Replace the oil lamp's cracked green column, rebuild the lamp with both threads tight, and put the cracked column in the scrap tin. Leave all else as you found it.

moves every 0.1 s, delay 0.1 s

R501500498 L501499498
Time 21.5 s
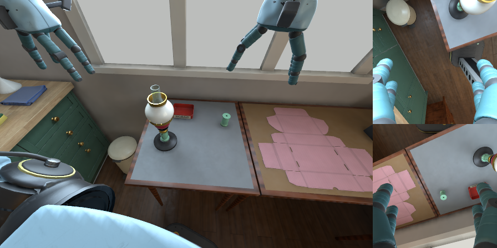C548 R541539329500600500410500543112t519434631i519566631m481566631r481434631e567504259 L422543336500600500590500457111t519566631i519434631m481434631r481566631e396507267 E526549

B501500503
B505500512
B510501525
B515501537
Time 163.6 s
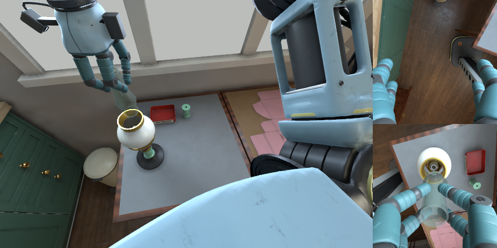C555 R460551312501600500505500600009t519487630i519512630m481512630r481488630e535509320 L370540233500600500588500548111t519566631i519434631m481434631r481566631e410505172 E472556

R499544499
R502546500
R502540500e500512507
R502530499
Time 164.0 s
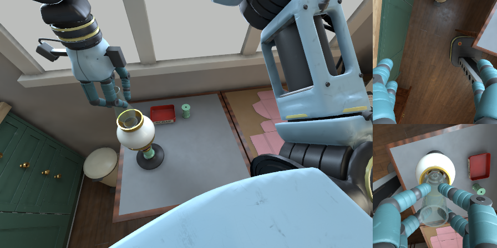C555 R458563311500600500505500600009t519487630i519512630m481512630r481488630e533514323 L370540233500600500588500548111t519566631i519434631m481434631r481566631e410505171 E472556

R502518499
hold
hold
hold
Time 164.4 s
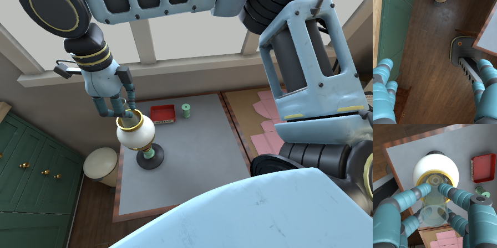C555 R458571311500600500505500600009t519487630i519512630m481512630r481488630e534515324 L370539233500600500588500548111t519566631i519434631m481434631r481566631e410505171 E472556

hold
hold
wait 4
R503500500
R503502501
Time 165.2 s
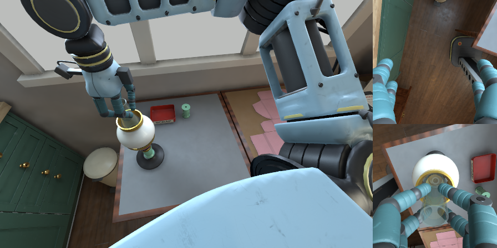C555 R458571311500600500505500600009t519487630i519512630m481512630r481488630e534515324 L370539233500600500588500548111t519566631i519434631m481434631r481566631e410505171 E472556

R503504501
R503506500
R502507500
R502507499
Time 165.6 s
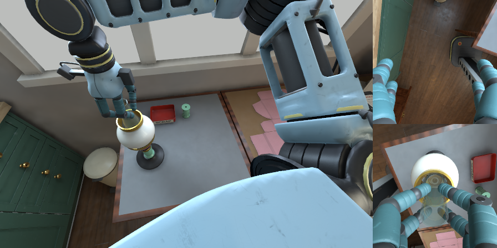C555 R458572312500600500505500600009t519487630i519512630m481512630r481488630e534516325 L370539233500600500588500548111t519566631i519434631m481434631r481566631e410505171 E472556

R502506499
R502506499
R502506500
R502508500
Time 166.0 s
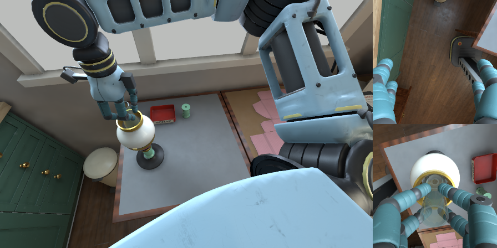C555 R458575311500600500505500600008t519487630i519512630m481512630r481488630e534517325 L370539233500600500588500548111t519566631i519434631m481434631r481566631e410505171 E472556

R502508500
R501508500
R502507500
hold
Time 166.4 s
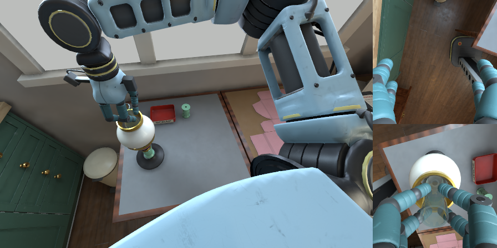C555 R458577312500600500505500600008t519487630i519512630m481512630r481488630e534518326 L370540233500600500588500548111t519566631i519434631m481434631r481566631e410505172 E472556

R502504499
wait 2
R502500500
R502498500
R502498500
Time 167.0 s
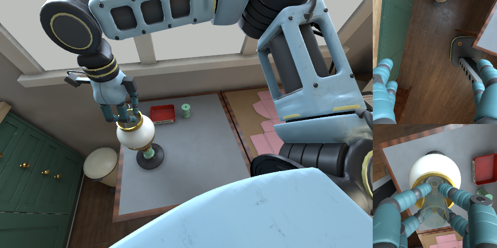C555 R458577312500600500505500600008t519488630i519512630m481511630r481488630e534518326 L370540233500600500588500548111t519566631i519434631m481434631r481566631e410505172 E472556

R502498499
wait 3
R501500500
R501501500t499503499i501493497m501494498r501507497
Rt500501499i500498499m500498499r500502499
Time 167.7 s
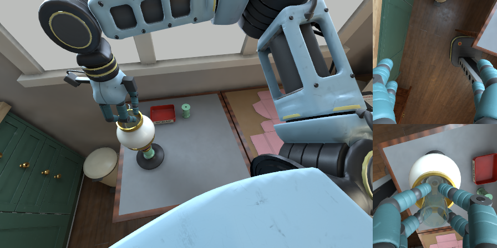C555 R458577311500600500505500600008t519487630i519512630m481512630r481488630e534518325 L370539233500600500588500548111t519566631i519434631m481434631r481566631e410505171 E472556

Rt500499500i500501500m500501500r500499500
Rt500497500i500503500m500503500r500497500
Rt500495500i500505500m500505500r500495500
Rt500490501i500511501m500511501r500489501
Rt500490501i500512501m500511501r500488501
R502500499t500494501i500507501m500507501r500493501
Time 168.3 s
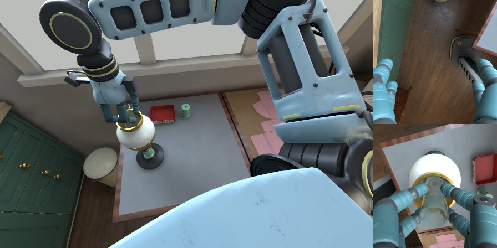C555 R458577312500600500505500600019t519482630i519517630m481517630r481483630e534518326 L370539233500600500588500548111t519566631i519434631m481434631r481566631e410505172 E472556

hold
R502495499
R502486499
R502474500
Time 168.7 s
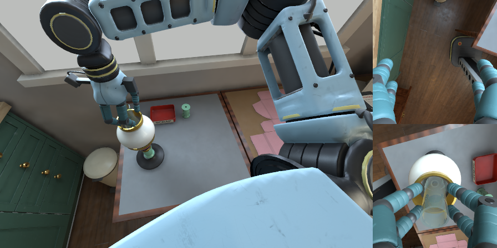C555 R458577311500600500505500600033t519476631i519524631m481524631r481476631e534518326 L370539233500600500588500548111t519566631i519434631m481434631r481566631e410505171 E472556

R501462500e500485492
R503456503t500493500i500507500m500507500r500493500
R508458508
R515471518r500494500
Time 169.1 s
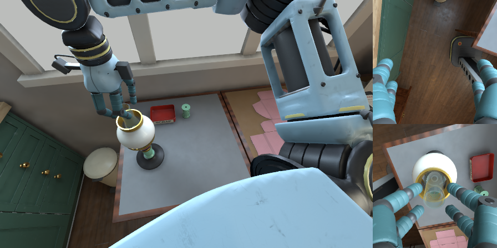C555 R458567312500600500505500600034t519475631i519525631m481525631r481475631e534514324 L370540233500600500588500548111t519566631i519434631m481434631r481566631e410505171 E472556

R524490532
R531510543m500502500
R536526550e533517513
R537536551
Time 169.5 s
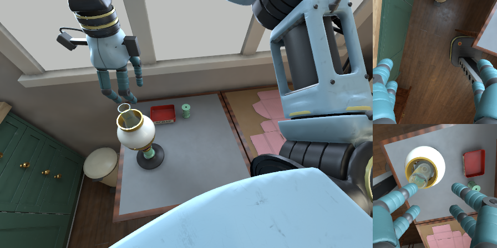C555 R464561321500600500505500600046t519469631i519531631m481530631r481469631e541515325 L370540233500600500588500548111t519566631i519434631m481434631r481566631e410505172 E472556

R536542550
R534546547
R533549546
R532552545
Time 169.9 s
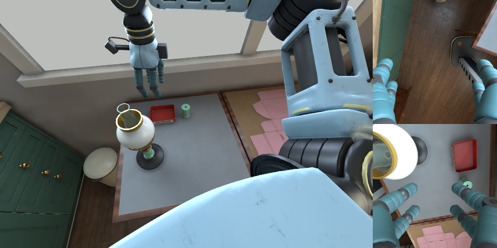C555 R475574337500600499505501600046t519469631i519531631m481531631r481469631e551522329 L369539233500600500588500548111t519566631i519434631m481434631r481566631e410505171 E472556

R532554544e520524506
R531555542
R530556540
R528558538
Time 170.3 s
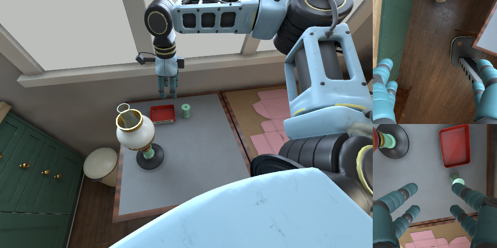C555 R485591352500600499505501600046t519469631i519531631m481531631r481469631e559530332 L370539233500600500588500548111t519566631i519434631m481434631r481566631e410505171 E472556

R527560537
R524562534e502525504
R522564530
R518559523
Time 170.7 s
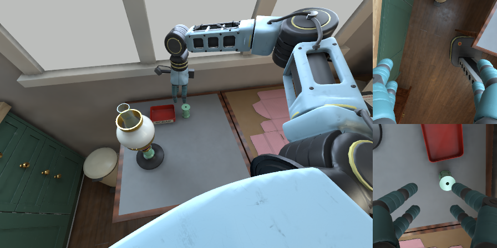C555 R493611364500600499505501600046t519469631i519531631m481531631r481469631e561539333 L370539233500600500588500548111t519566631i519434631m481434631r481566631e410505171 E472556

R512550515
R507535508
R503520503
hold
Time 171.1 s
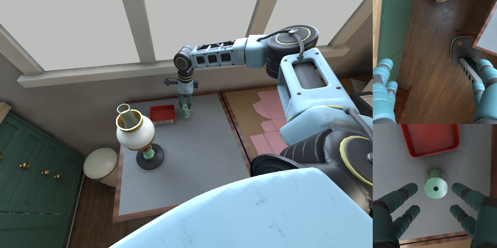C555 R498628370500600499505501600046t519469631i519531631m481531631r481469631e560547334 L370540233500600500588500548111t519566631i519434631m481434631r481566631e410505171 E472556

hold
hold
hold
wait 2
R500499499
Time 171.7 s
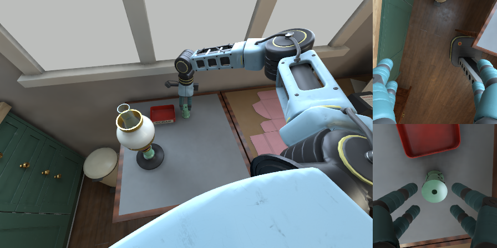C555 R498630371500600500505500600046t519469631i519531631m481531631r481469631e560548334 L370540233500600500588500548111t519566631i519434631m481434631r481566631e410505171 E472556

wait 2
R500509499
R499520499
R500529499
R501531499t500506500i500494500m500494500r500506500e488513502
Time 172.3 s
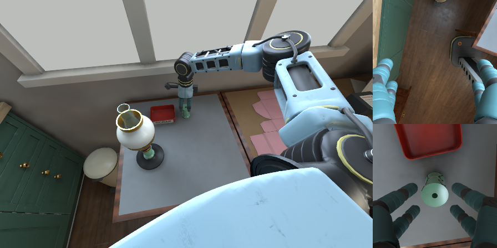C555 R497634371500600500505500600046t519469631i519531631m481531631r481469631e559549335 L370540233500600500588500548111t519566631i519434631m481434631r481566631e410505171 E472556

R501527500t500505500i500497500m500497500r500503500
R501520500t500505499i500492499m500492499r500508499
R501512499t500504500i500495500m500496500r500504500
R501505499501499500500t500511500i500489500m500490500r500510500
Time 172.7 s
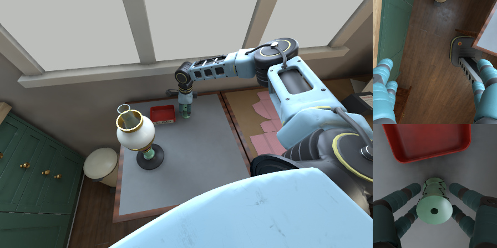C555 R497643371500600499505501600036t519474631i519526631m481526631r481474631e556553335 L370540233500600500588500548111t519566631i519434631m481434631r481566631e410506171 E472556

Rt500511500i500488500m500489500r500511500
Rt500511500i500489500m500489500r500511500
Rt500503499i500495499m500495499r500505499
Rt500505497i500490496m500490496r500510496
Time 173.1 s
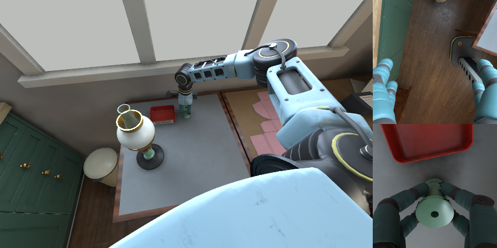C555 R497644371500600500505500600014t519485631i519516631m481517631r481483631e555554335 L370540233500600500588500548111t519566631i519434631m481434631r481566631e410506171 E472556

Rt500508496i500485493m500486494r500515493
Ri500486494r500514494
Rm500489496
Rt499505498
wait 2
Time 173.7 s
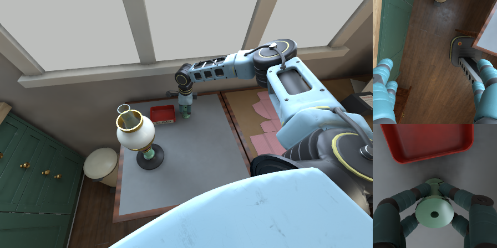C555 R497644371500600500505500600011t519487629i519514630m481514630r481485630e556554335 L370540233500600500588500548111t519566631i519434631m481434631r481566631e410506171 E472556

R501490499
R499479499
R491468499
R479463498
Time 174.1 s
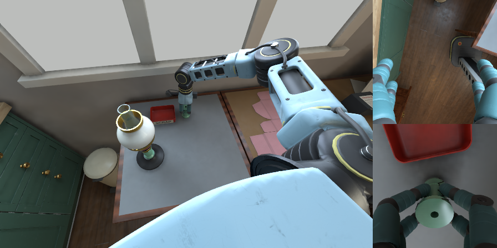C555 R497642371500600500505500600011t519487629i519514630m481514630r481485630e556553334 L370540233500600500588500548111t519566631i519434631m481434631r481566631e410506171 E472556

R462465496t500507497i500486493m500487494r500515493
R446471495t500508497i500484492m500485493r500518492e456494501
R436482494t500510496i500482491m500483492r500520491e443500499
R434491494e438505494
